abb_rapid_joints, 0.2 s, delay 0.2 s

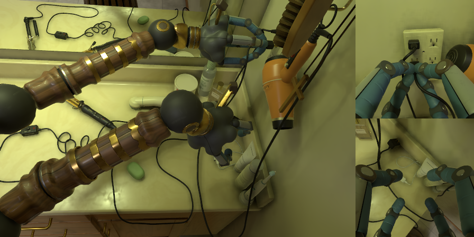R joints -68 57 85 125 -61 -75 111, 667 -299 246, 43 -43 -79, -88 -40 -26, 69, tips 0 -45 179, 45 0 179, 0 44 179, -44 0 179. L joints -3 61 -49 52 -63 35 -121, 903 -323 399, 29 -96 -2, -70 -23 68, 3, tips 0 12 177, 11 -1 177, 0 -11 176, -12 1 177. Torso joints 397. Base. Camera 266 -212 852, 56 8 -82, 28 -96 10
T_ROB_R: MoveAbsJ [-68.2,57.1,84.6,124.8,-60.7,-74.6,110.6], vmax, fine, tool0;
T_ROB_R: g_MoveTo 69.5;
T_ROB_R: Set_thumb [0.0,-44.6,178.6];
T_ROB_R: Set_index [44.8,0.0,178.6];
T_ROB_R: Set_middle [0.0,44.5,178.8];
T_ROB_R: Set_ring [-44.1,0.5,178.6];
T_ROB_L: MoveAbsJ [-2.9,60.6,-48.8,52.0,-63.3,34.8,-120.6], vmax, fine, tool0;
T_ROB_L: g_MoveTo 3.3;
T_ROB_L: Set_thumb [0.0,11.5,176.6];
T_ROB_L: Set_index [10.8,-1.0,176.6];
T_ROB_L: Set_middle [-0.4,-11.4,176.4];
T_ROB_L: Set_ring [-12.1,0.6,177.4];
Set_torso [396.9];
Set_base [0.0,0.0,0.0];

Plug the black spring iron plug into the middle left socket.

T_ROB_R: g_MoveTo 69.1;
T_ROB_R: Set_thumb [0.0,-44.7,178.6];
T_ROB_R: Set_index [45.0,0.0,178.5];
T_ROB_R: Set_middle [0.0,44.3,178.8];
T_ROB_R: Set_ring [-44.3,0.5,178.5];
T_ROB_L: MoveAbsJ [-5.2,61.8,-47.9,48.7,-62.7,34.7,-121.8], vmax, fine, tool0;
T_ROB_L: g_MoveTo 0.0;
T_ROB_L: Set_thumb [0.0,-1.9,168.3];
T_ROB_L: Set_index [-10.4,-0.1,162.5];
T_ROB_L: Set_middle [-0.4,8.8,163.2];
T_ROB_L: Set_ring [10.2,0.5,163.0];
Set_base [-0.1,0.1,0.0];
